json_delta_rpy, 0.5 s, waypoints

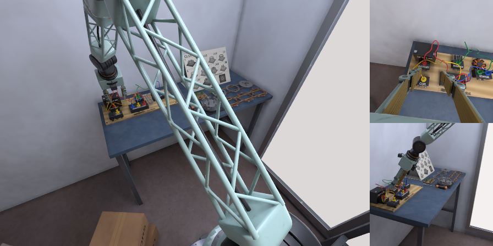R 1031 163 158, 47 -1 -88, 1 -100 2, 71. Base. Camera 54 173 744, 65 -33 -68, -45 -89 0

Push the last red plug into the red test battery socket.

{"arm": {"position": {"x": -45.9, "y": -40.6, "z": 29.3}, "rotation": {"roll": -0.1, "pitch": 1.0, "yaw": -0.2}, "grip": 0.83}}
